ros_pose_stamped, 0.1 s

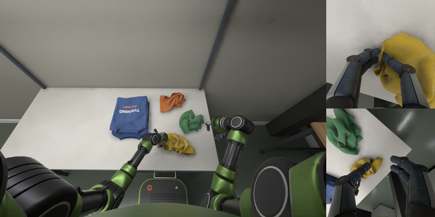R 410 -299 1040, 0 0 -100, -76 -65 0, 44, tips 0 -31 145, 12 30 147, -12 30 147. L 418 3 818, 3 -5 -100, 53 -85 6, 2, tips 0 10 146, 12 -9 147, -12 -10 147. Base. Head 0 57. Camera 101 -1 1795, 54 0 -84, 0 -100 0
right_pose: {position: {x: 0.4098, y: -0.2987, z: 1.0398}, orientation: {x: 0.907, y: -0.421, z: 0.001, w: 0.001}}
right_gripper: {position: 0.0435}
right_thumb: {thumb_x: 0.0000, thumb_y: -0.0308, thumb_z: 0.1454}
right_index: {index_x: 0.0115, index_y: 0.0299, index_z: 0.1467}
right_middle: {middle_x: -0.0115, middle_y: 0.0297, middle_z: 0.1468}
left_pose: {position: {x: 0.4175, y: 0.0034, z: 0.8184}, orientation: {x: 0.961, y: 0.274, z: 0.009, w: 0.028}}
left_gripper: {position: 0.0022}
left_thumb: {thumb_x: 0.0000, thumb_y: 0.0098, thumb_z: 0.1458}
left_index: {index_x: 0.0115, index_y: -0.0090, index_z: 0.1475}
left_middle: {middle_x: -0.0115, middle_y: -0.0100, middle_z: 0.1473}
base: {forward: 0.0000, left: 0.0000, turn_left: 0.000}
head: {pan: 0.001, tilt: 1.000}

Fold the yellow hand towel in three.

right_pose: {position: {x: 0.4100, y: -0.2987, z: 1.0398}, orientation: {x: 0.907, y: -0.421, z: 0.001, w: 0.001}}
right_thumb: {thumb_x: 0.0000, thumb_y: -0.0312, thumb_z: 0.1454}
right_index: {index_x: 0.0115, index_y: 0.0295, index_z: 0.1462}
right_middle: {middle_x: -0.0115, middle_y: 0.0298, middle_z: 0.1468}
left_pose: {position: {x: 0.4170, y: 0.0036, z: 0.8162}, orientation: {x: 0.961, y: 0.274, z: 0.008, w: 0.027}}
left_gripper: {position: 0.0000}
left_thumb: {thumb_x: 0.0000, thumb_y: -0.0216, thumb_z: 0.1269}
left_index: {index_x: 0.0115, index_y: 0.0142, index_z: 0.1347}
left_middle: {middle_x: -0.0115, middle_y: 0.0148, middle_z: 0.1344}
base: {forward: 0.0001, left: 0.0001, turn_left: 0.000}
